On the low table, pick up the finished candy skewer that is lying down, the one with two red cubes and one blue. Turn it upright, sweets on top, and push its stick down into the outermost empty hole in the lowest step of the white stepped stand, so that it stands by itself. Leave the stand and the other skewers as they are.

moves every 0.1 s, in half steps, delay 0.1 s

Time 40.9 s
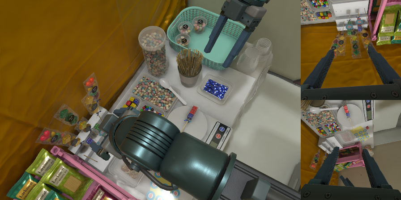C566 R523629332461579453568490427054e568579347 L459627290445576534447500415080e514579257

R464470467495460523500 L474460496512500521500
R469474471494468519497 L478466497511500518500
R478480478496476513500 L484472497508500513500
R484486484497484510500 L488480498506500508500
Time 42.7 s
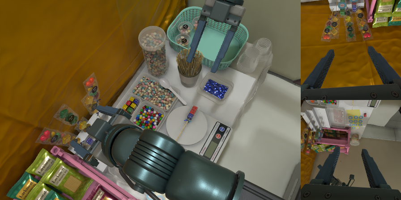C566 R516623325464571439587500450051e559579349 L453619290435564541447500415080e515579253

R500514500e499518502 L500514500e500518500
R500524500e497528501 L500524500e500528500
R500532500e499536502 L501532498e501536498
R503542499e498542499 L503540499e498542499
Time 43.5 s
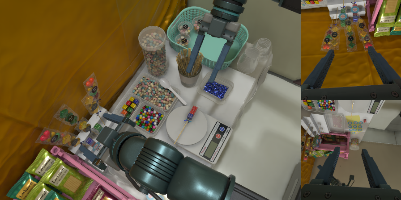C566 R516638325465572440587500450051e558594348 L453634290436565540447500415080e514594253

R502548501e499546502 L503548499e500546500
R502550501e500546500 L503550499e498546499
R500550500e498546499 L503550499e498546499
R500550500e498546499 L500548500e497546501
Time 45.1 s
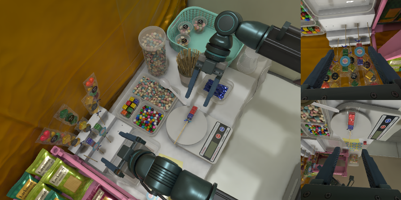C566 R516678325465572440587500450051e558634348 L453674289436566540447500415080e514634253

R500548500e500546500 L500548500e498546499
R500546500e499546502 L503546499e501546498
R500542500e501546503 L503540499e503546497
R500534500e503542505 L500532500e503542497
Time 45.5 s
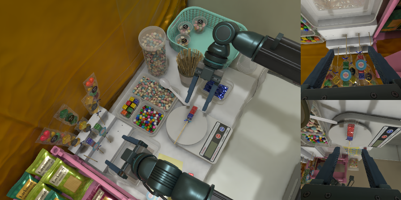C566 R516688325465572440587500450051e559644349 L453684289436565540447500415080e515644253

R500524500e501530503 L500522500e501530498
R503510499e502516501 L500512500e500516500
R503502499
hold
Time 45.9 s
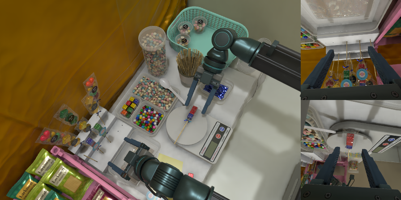C566 R516693325464571439587500450051e559648349 L453689290435564541447500415080e515648253

hold
hold
R499510502508500496500
R498524506516500490500
R498528508518500489500
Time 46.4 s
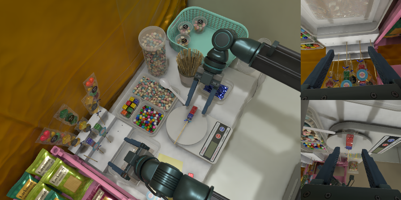C566 R516695326466574442587500450051e557648347 L453689290435564540447500415080e515648253

R498524506518500491500
R499518504513500492500
R499510502508500494500
R499504502
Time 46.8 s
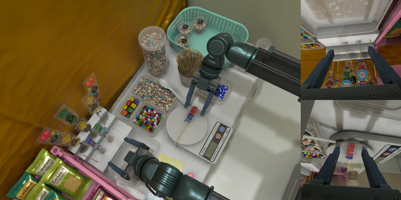C566 R515700327471582450587500450051e554648344 L453689290435564540447500415080e515648253

R500500500503500499500
hold
R500498500500500500480
hold
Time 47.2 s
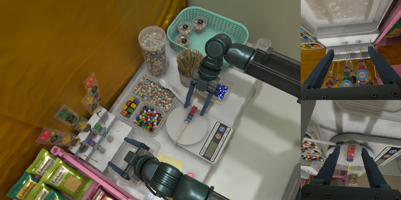C566 R515700327472583451587500450051e554648344 L453689290435564540447500415080e515648253

hold
hold
hold
hold
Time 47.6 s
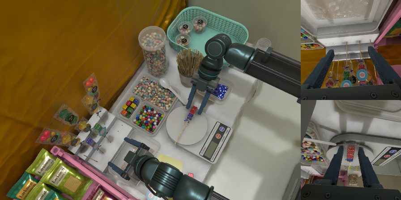C566 R515700327472583451587500450034e554648344 L453689290435564540447500415080e515648253

R500496500500500500494
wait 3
L500494500
R503486499e502490501 L500486500e501490498
R503470499e502474501 L501470498e501474498
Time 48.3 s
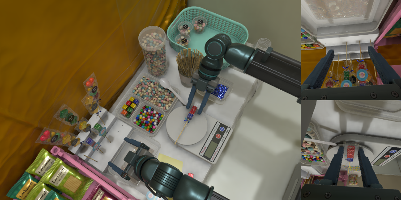C566 R515700327472583451587500450033e554648344 L453689290435564541447500415080e515648253

R500452500e501460503 L503452499e501460498
R500444500e501454504 L502444501e503454499
R500444500e501452503 L500444500e501452498
R500452500e501454498 L500452500e498454499
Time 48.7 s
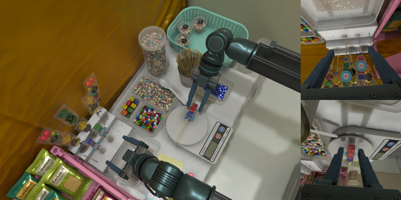C566 R515691327472582451587500450033e554638344 L453680290435564541447500415080e515638253

R500468500e499470497 L500468500e498470499
hold
hold
hold
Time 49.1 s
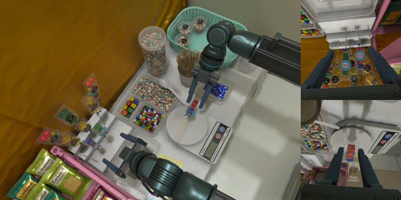C566 R515687327472583451587500450033e554634344 L453675290435564541447500415080e515634253

hold
R496494499496508499500
R490492497493518496500
R483490494489528490500
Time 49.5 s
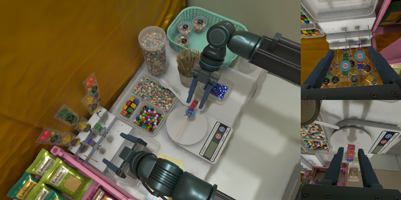C566 R515686327471582451585498447033e554635344 L453675290435564541447500415080e515635253

R477490495485538487500
R471486493480548483500
R465484491475554481500
R463484490473558479500
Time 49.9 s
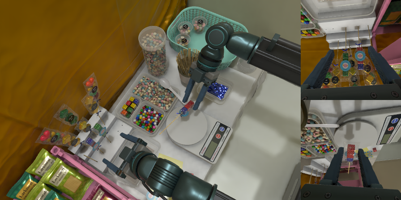C566 R509685325465580450565482426033e552635343 L453675290435564541447500415080e515635253

R463484492473558481500
R465484493471558480500
R463482492471558480500
R463482492468558481500
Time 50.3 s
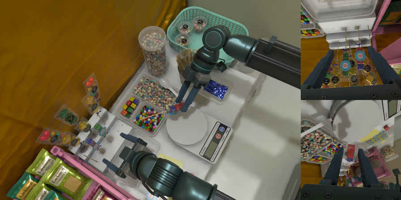C566 R501682324456576451526458413033e550635341 L453675290435564541447500415080e515635253

R463482492468556481500
R463482492466556483500
R463482492466556483500
R465482493463556484500
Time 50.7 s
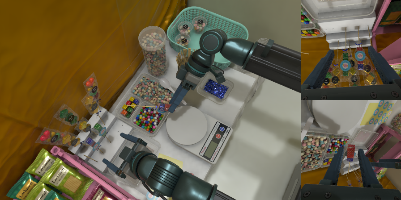C566 R493679322447571454484438423033e549635338 L453675290435564541447500415080e515635253

R465482493463554484500
R465480493463554486500
R463480492461554485500
R463480492460552487500
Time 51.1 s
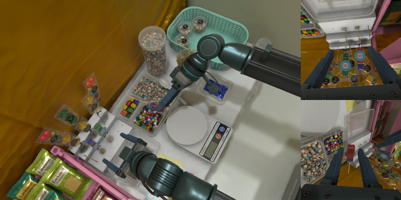C566 R486676321438566458451426454033e547635334 L453675290435564541447500415080e515635253

R462480494458552486500
R465478493458552488500
R463476492457550490500
R463474492456550494500
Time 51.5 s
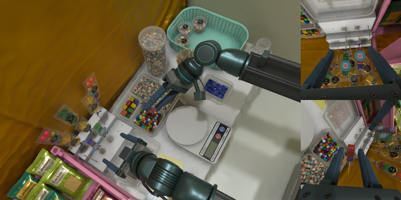C566 R478673319429561464435424499033e545635330 L453675290435564541447500415080e515635253

R462470494453550495500
R464468495452548499500
R464466495450546499500
R462468494449546500500
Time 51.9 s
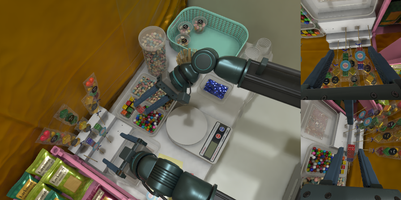C566 R470668318420553471440434546033e543635325 L453675290435564541447500415080e515635253

R462470494449546500500
R462472494449544500500
R464476495449542500500
R466482495450540499500
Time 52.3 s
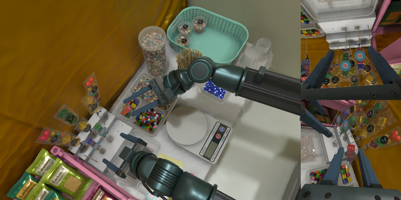C566 R462663317413544481461459582033e540635319 L453675290435564541447500415080e515635253

R468488494454538498500
R472492497461532498500
R476494496467528498500
R484496499473522498500
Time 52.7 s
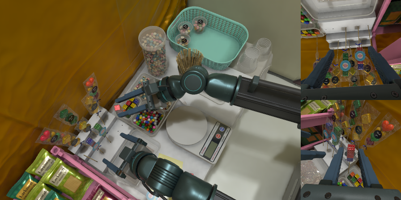C566 R455661316410542490483487598033e535635314 L453675290435564541447500415080e515635253

R489498496480518498500
R492498498486512498500
R494496498492506499500
R497496501496502501500
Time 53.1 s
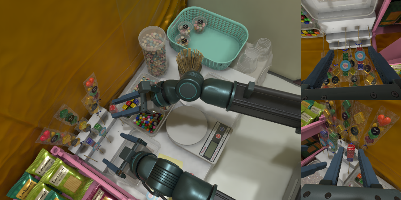C566 R453662315410542494494501600033e533635311 L453675290435564541447500415080e515635253

R500496500
hold
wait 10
R498494499
R496496501
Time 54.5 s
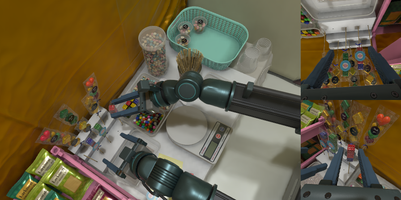C566 R452661315410542494495502600033e533635311 L453675290435564541447500415080e515635253

R496496501
R497496501
hold
R500496500
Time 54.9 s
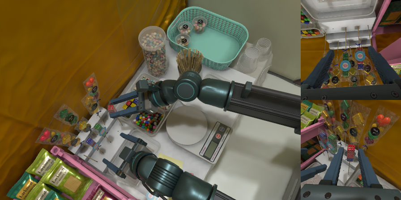C566 R451661315410542494495502600033e532635312 L453675290435564541447500415080e515635253

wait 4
R500504500e498508499 L501504498e501508498
R500514500e498518499 L501514498e501518498
R500520500e500524500 L502520501e500524500
R503512499e501516498 L502512501e500516500
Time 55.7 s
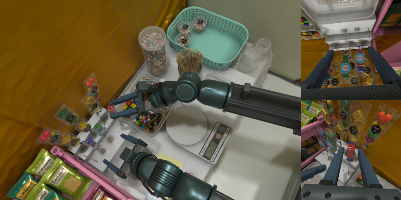C566 R451664315410542494495502600033e532638312 L453678289435564541447500415080e515638253

hold
hold
R500496500
hold
hold
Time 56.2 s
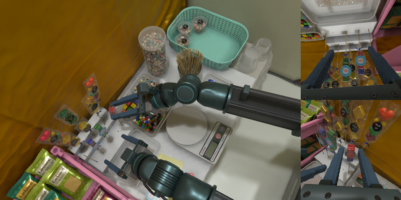C566 R451665315410542494495502600033e532638311 L453679289435564541447500415080e515638253

R502502501e500506500 L500502500e498506499
R502516501e500520500 L500516500e498520499
R500526500e500532500 L500526500e498532499
R500526500e498530499 L500526500e500530500
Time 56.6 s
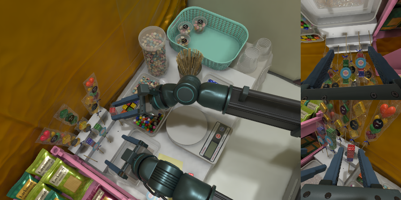C566 R451669315410542494495502600033e532642312 L453682289435564541447500415080e515642253

R500514500e500518500 L500514500e500518500
hold
hold
R500498500500500500518
hold
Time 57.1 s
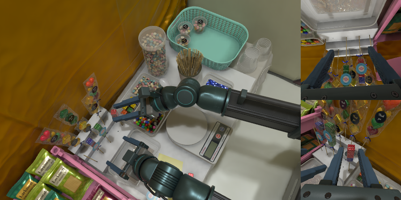C566 R451671315409542494495502600033e532644312 L453684289435564541447500415080e515644253

hold
hold
R503496499
hold
L503496499
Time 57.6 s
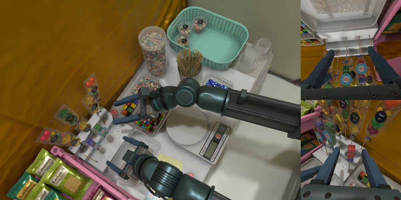C566 R451671315409542494495502600051e532644311 L453685290435564541447500415080e515644253

R521496500 L510496495
R547496503 L521496488
R578496504 L531496481
R597496504 L540496475
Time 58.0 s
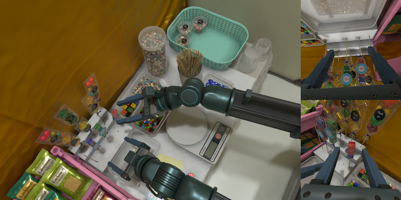C566 R458671316409542494495502600051e541644312 L456685288435564541447500415080e519644250

R591498504 L537496476
R568498503 L529496482
R537498502 L516496490
hold
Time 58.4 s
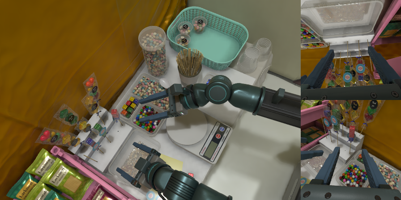C566 R474671317409542494495502600051e555644311 L462684284435564541447500415080e525644247

R502498501
hold
hold
hold
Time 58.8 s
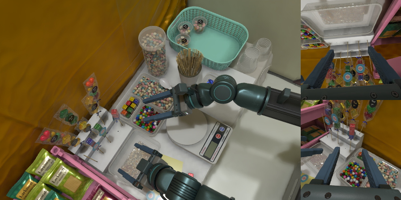C566 R475671317410542494495502600051e555644311 L462684283435564541447500415080e525644247

hold
hold
hold
hold
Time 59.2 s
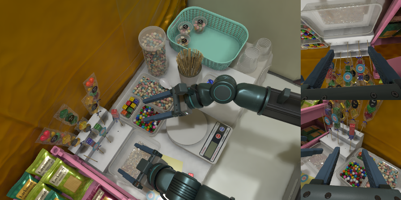C566 R475671317410542494495502600051e555644311 L462684284435564541447500415080e525644247

hold
hold
hold
hold
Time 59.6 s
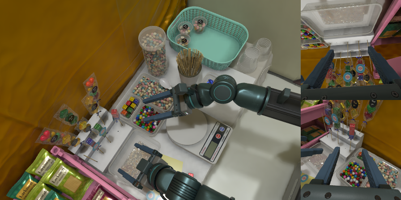C566 R475671317410542494495502600051e555644311 L462684284435564541447500415080e525644247

done
